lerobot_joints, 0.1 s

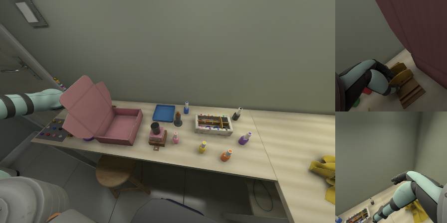R joints 44 105 37 137 -116 114 -91, 359 -242 402, 50 56 -67, 72 -69 -4, 81, tips 13 -10 103, 18 89 104, 3 90 105. L joints 98 114 -120 95 141 -23 -12, 453 553 34, 3 -21 -98, -99 -15 0, 14, tips 13 -25 105, 18 -52 105, 3 -51 105. Torso joints 163. Base. Head 19 36. Camera 194 30 474, 60 27 -75, 32 -94 -8
{"right_j1.pos": 43.9, "right_j2.pos": 104.7, "right_j3.pos": 37.0, "right_j4.pos": 137.4, "right_j5.pos": -116.1, "right_j6.pos": 113.6, "right_j7.pos": -91.5, "right_grip.pos": 100, "right_thumb_x.pos": 12.6, "right_thumb_y.pos": -10.3, "right_thumb_z.pos": 103.3, "right_index_x.pos": 17.8, "right_index_y.pos": 89.0, "right_index_z.pos": 104.3, "right_middle_x.pos": 3.4, "right_middle_y.pos": 89.6, "right_middle_z.pos": 105.3, "left_j1.pos": 97.8, "left_j2.pos": 113.6, "left_j3.pos": -120.1, "left_j4.pos": 95.5, "left_j5.pos": 140.8, "left_j6.pos": -23.2, "left_j7.pos": -12.4, "left_grip.pos": 17, "left_thumb_x.pos": 13.0, "left_thumb_y.pos": -25.5, "left_thumb_z.pos": 104.8, "left_index_x.pos": 17.7, "left_index_y.pos": -52.4, "left_index_z.pos": 105.3, "left_middle_x.pos": 3.2, "left_middle_y.pos": -51.5, "left_middle_z.pos": 104.9, "t1.pos": 163.0, "forward.pos": 0.0, "left.pos": 0.0, "turn_left.pos": 0.0, "pan.pos": 19.5, "tilt.pos": 36.1}

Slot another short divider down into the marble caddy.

{"right_j1.pos": 43.9, "right_j2.pos": 104.8, "right_j3.pos": 37.0, "right_j4.pos": 137.3, "right_j5.pos": -116.1, "right_j6.pos": 113.4, "right_j7.pos": -91.4, "right_grip.pos": 100, "right_thumb_x.pos": 12.6, "right_thumb_y.pos": -10.3, "right_thumb_z.pos": 103.3, "right_index_x.pos": 17.8, "right_index_y.pos": 89.0, "right_index_z.pos": 104.3, "right_middle_x.pos": 3.4, "right_middle_y.pos": 89.6, "right_middle_z.pos": 105.3, "left_j1.pos": 97.8, "left_j2.pos": 113.3, "left_j3.pos": -120.3, "left_j4.pos": 95.1, "left_j5.pos": 141.6, "left_j6.pos": -23.3, "left_j7.pos": -13.0, "left_grip.pos": 19, "left_thumb_x.pos": 13.1, "left_thumb_y.pos": -24.9, "left_thumb_z.pos": 104.5, "left_index_x.pos": 17.7, "left_index_y.pos": -52.5, "left_index_z.pos": 105.3, "left_middle_x.pos": 4.1, "left_middle_y.pos": -54.5, "left_middle_z.pos": 105.9, "t1.pos": 163.0, "forward.pos": -0.1, "left.pos": 0.1, "turn_left.pos": 0.0, "pan.pos": 19.4, "tilt.pos": 36.0}
